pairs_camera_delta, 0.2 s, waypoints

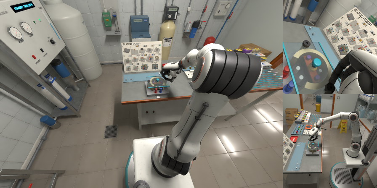R 222 -127 830, 2 61 79, -66 -59 47, 8, tips 25 46 153, 26 86 156, 9 64 89, -14 60 80, -31 59 73. Base. Camera 671, 0 -64 -77

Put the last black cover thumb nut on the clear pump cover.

position x=+0 y=+3 z=+4 rotation rx=+0.4 ry=+0.0 rz=+0.0 grip=-8 thumb thumb_x=+2 thumb_y=+12 thumb_z=-4 index index_x=+2 index_y=-14 index_z=-7 middle middle_x=+0 middle_y=+0 middle_z=+0 ring ring_x=+0 ring_y=+0 ring_z=+0 little little_x=+1 little_y=-1 little_z=+1 | base forward=+0 left=+0 turn_left=+0.0
